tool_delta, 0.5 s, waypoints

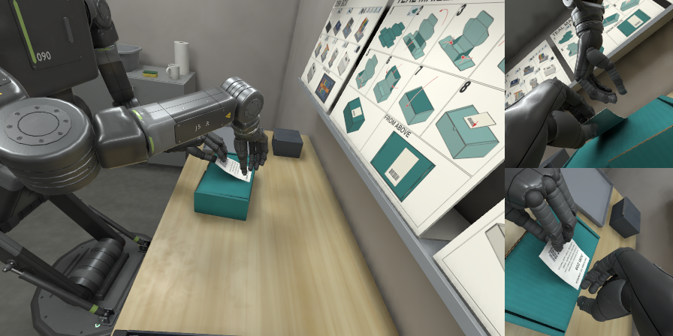R 29 354 536, 13 98 -16, 21 13 97, 10, tips 15 35 125, 21 59 125, 4 60 125, -12 60 121, -27 62 109. L -43 370 594, 85 53 -7, -52 85 9, 0, tips 15 -42 124, 21 -54 125, 5 -53 125, -13 -52 121, -28 -51 109. Base. Camera 1303, 7 55 83, 99 -13 0

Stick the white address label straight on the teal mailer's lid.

R504540521t500500500i500500500m500499500l500500500 L500500500500500499500t501492497i499505498m499503498r500500500l500499500 B501500500
